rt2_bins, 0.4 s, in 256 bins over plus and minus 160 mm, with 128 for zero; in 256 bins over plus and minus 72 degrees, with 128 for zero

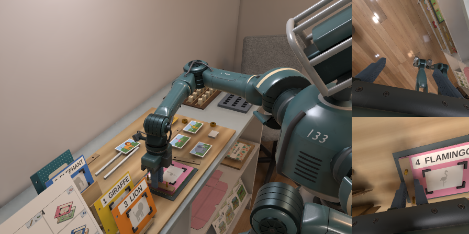R 407 -270 46, -1 0 -100, -69 -72 0, 19. L 393 339 265, 0 0 -100, 0 -100 0, 110. Base. Camera 633 662 827, -25 -83 -49, -96 28 2

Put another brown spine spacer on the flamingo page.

0 128 128 121 128 128 128 255 128 128 128 128 128 128 0 128 128 128
